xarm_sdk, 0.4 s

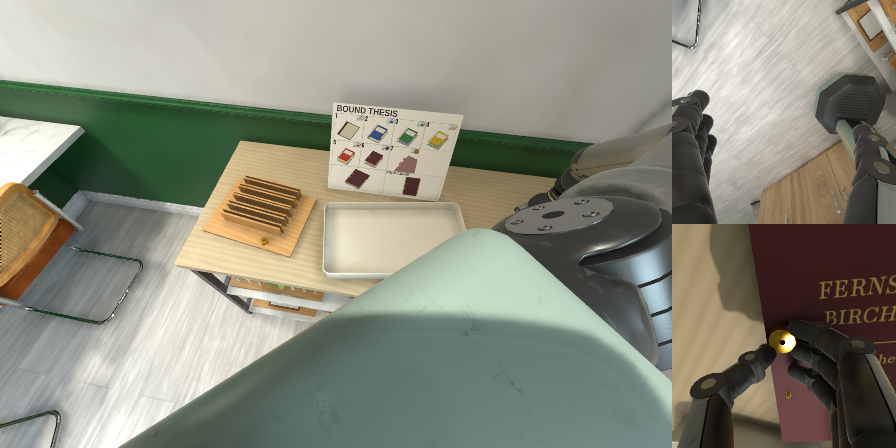R 158 -792 832, 0 0 -100, -100 9 -1, 13, tips 0 -16 145, 23 13 147, 0 15 146, -23 9 145. L 389 578 1132, 0 0 -100, 0 -100 0, 126, tips 0 76 145, 23 -74 147, 0 -74 147, -23 -74 147. Base. Head -32 58. Camera 112 -38 1553, 45 -27 -85, -52 -85 0
right.set_servo_cartesian([158.1, -792.5, 832.1, -179.7, 0.0, -95.3])
right.set_gripper_position(89)
right.move_thumb(0.0, -16.3, 144.6)
right.move_index(23.0, 13.1, 146.7)
right.move_middle(0.0, 14.6, 146.2)
right.move_ring(-23.0, 9.3, 145.0)
left.set_servo_cartesian([388.6, 577.6, 1132.4, -180.0, 0.1, 0.0])
left.set_gripper_position(850)
left.move_thumb(0.0, 75.7, 144.9)
left.move_index(23.0, -74.1, 146.5)
left.move_middle(0.0, -74.1, 146.5)
left.move_ring(-23.0, -74.1, 146.5)
base.move(0.0, 0.0, 0.0)
head.move(-31.6, 58.3)

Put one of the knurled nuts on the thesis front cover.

right.set_servo_cartesian([165.1, -798.8, 832.1, -179.9, 0.1, -148.0])
right.set_gripper_position(0)
right.move_thumb(0.0, -11.1, 143.5)
right.move_index(23.0, 8.2, 144.7)
right.move_middle(0.0, 9.8, 144.5)
right.move_ring(-23.0, 9.1, 145.0)
left.set_servo_cartesian([388.5, 577.7, 1132.4, -180.0, 0.1, 0.0])
base.move(0.1, 0.0, 0.0)
head.move(-31.4, 58.3)
